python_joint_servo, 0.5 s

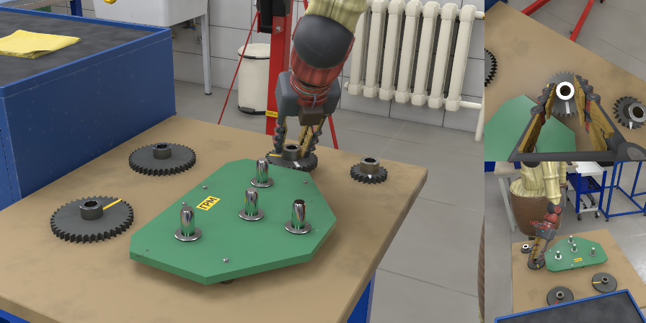R joints -23 7 64 91 -92 31 -31, 543 63 57, 45 -37 -81, -63 -78 1, 33. Torso joints 262. Camera -48 838 480, 61 -66 -43, -74 -68 0
arm.servo_j([-0.404, 0.126, 1.118, 1.594, -1.600, 0.544, -0.540])
arm.gripper.move(0.033)
torso.move(0.262)

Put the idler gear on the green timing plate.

arm.servo_j([-0.542, -0.112, 0.997, 1.849, -1.606, 0.474, -0.737])
arm.gripper.move(0.001)
